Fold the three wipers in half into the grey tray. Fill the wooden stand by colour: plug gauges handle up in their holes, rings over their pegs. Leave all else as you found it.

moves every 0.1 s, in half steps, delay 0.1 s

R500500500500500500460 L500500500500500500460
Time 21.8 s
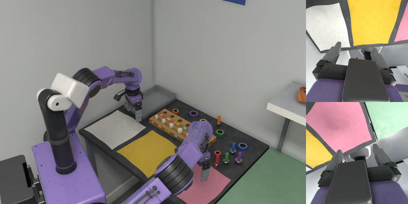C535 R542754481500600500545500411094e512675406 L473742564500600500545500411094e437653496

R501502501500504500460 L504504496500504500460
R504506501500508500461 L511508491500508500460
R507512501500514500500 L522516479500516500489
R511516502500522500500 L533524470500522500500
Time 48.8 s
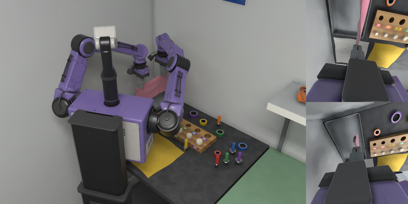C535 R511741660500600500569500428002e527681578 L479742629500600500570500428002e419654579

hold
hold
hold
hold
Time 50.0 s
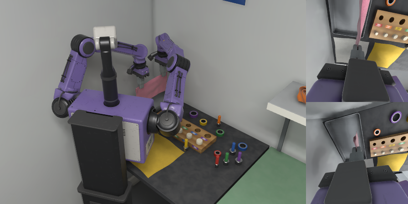C535 R511741660500600500569500428002e527681578 L479742629500600500570500428002e419654579

hold
hold
hold
hold
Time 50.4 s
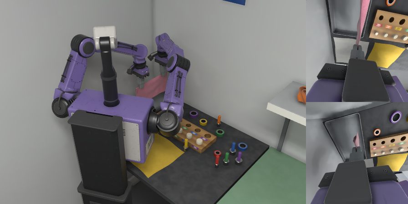C535 R511741660500600500569500428002e527681578 L479742629500600500570500428002e419654579

hold
hold
hold
hold
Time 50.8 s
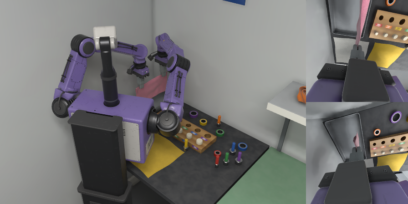C535 R511741660500600500569500428002e527681578 L479742629500600500570500428002e419654579

hold
R497502503501500501500 L497502503501500501500
R493506510504500504500 L495506509504500504500e499504507
R489510517507500507500 L489510517507500507500e500506511
R485514525510500509500 L485514525510498509500e503508514
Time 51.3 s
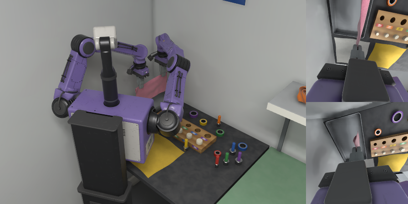C535 R511742661498600502569502428002e527681578 L479743630498600502570503428002e419655580

R481518532513498512500 L481516532513498512500e506510514
R477522536516498515500 L480520536515498514500e508510515
R478522539516498515500 L479520538516500515500e513512512
R478522539518500516500 L479522538516500515500e516512512
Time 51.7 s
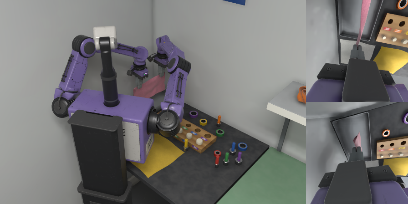C535 R507745667491599509569513429002e528685579 L475746635491599509570513429002e420657583

R478524539518500516500 L479520538518500516500e513514512
R478522539518498516500 L479520538518498516500e516514512
R476522541518498516500 L478520539518498516500e515514514
R476522541518498516500 L476520538515498516500e515516514
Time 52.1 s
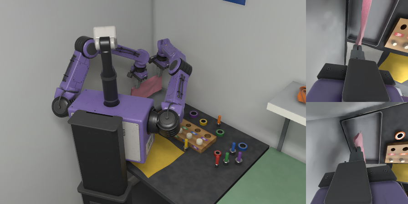C535 R503749673481597518568526431002e530689581 L472750642481596519568526432002e423659585

R478522539518500516500 L476522538515500516500e516516512
R476522538515500516500 L477520536516500515500e516516512
R479518535516500515500 L479518535516500515500e513516512
R481518532513500512500 L483514530515500514500e510516512
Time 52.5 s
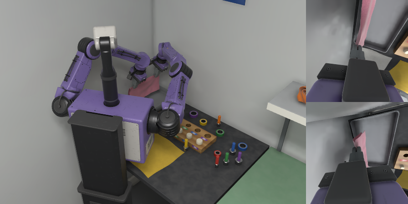C535 R499753680473592527565538435002e530694583 L468753648473592527565538435002e425662587

R485514525512500511500 L485512525512500511500e508514512
R488510519509500508500 L489510517509500508500e503510511
R492506512 L493506510
R497502506
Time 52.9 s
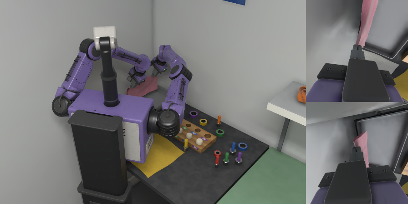C535 R497755683468589532563545437002e530697584 L466755652468589532563545437002e426664590

hold
hold
hold
hold
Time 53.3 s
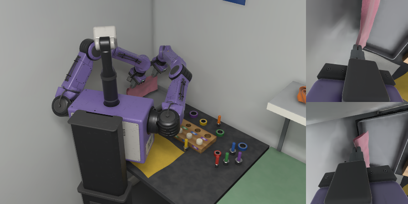C535 R497755684468589532563545437002e530698584 L466755652468589532563545437002e426664590

hold
hold
hold
hold
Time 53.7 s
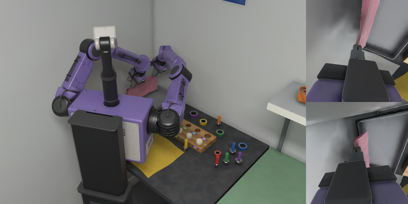C535 R497755684468589532563545437002e530698584 L466755652468589532563545437002e426664590

hold
R500504500 L500504500
R499508501 L499508501
R497514503 L499516501
R497520503 L499520504
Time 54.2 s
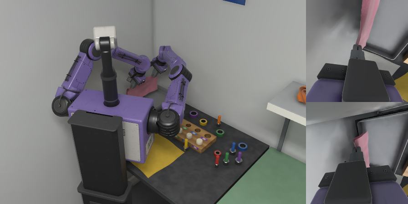C535 R497756684468589532563545437002e530698584 L466756652468589532563545437002e426664590

R496526504 L499526504
R497530506 L497530506
R497532506 L497532503e502514515
R500532503500498500500 L497532503e498514520
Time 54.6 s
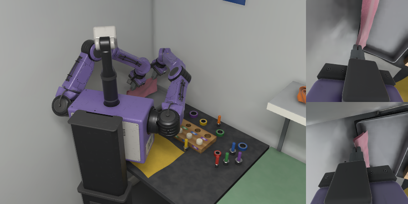C535 R497761684468589532563545437002e529701585 L465761653468589532563545437002e428666592

R503530500 L501530499500500497500e495514520
R507528495499500499500 L507528495e496514519
R512524487497500497500 L514524488498500496500
R516520482497500497500 L518522484497500497500
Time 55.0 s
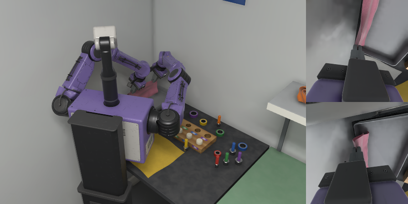C535 R497766684468590531564544437002e530703585 L466766652469590531564544437002e427669595

R519520479497500497500 L519520479496500496500
R519520479497500497500 L519522479
R519522479496500496500 L519522479497500497500
R518522481 L519522479497500497500
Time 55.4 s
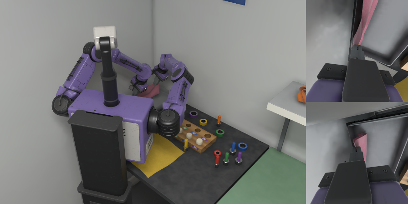C535 R501770681470591529565542436002e534702584 L469770649470591530565542436002e429670595

R520522481496500496500 L520522481496500496500e506512508
R520522481 L519522482e502514513
R519524482497500497500 L519524482496500496500e499516516
R518524481497500497500 L516524482e501516514
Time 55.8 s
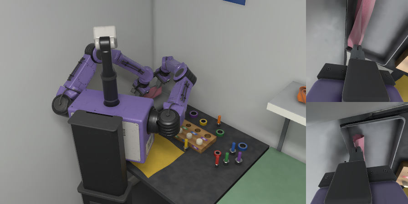C535 R504773678472592528565539435002e537702583 L473773646472592528565539435002e430673597

R516524482496500496500 L518524481497500497500e503516511
R518524481 L518524481498500496500
R516524482497500497500 L518524481498500496500
R518526481497500497500 L516526482497500497500e503518511
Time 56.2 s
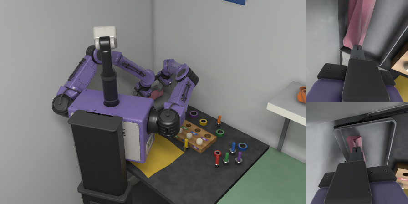C535 R507778675474593526566537435002e539702582 L476778643474593526566537435002e431675598

R518524484497500497500 L516526482497500497500e501522517
R518526484497500497500 L518526484496500496500e499522518
R516526482497500497500 L518526484e505520513
R516526482497500497500 L516526482497500497500
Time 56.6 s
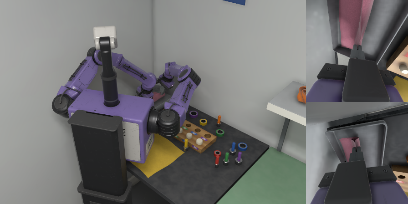C535 R510782672475594524566535434002e541702581 L478782640476594524567534434002e431679601

R516526482497500497500 L516526482497500497500
R518526484497500497500 L515526484e505520510
R514524485497500497500 L514524485497500497500e501522514
R512522487497500497500 L512522487498500496500e498520514
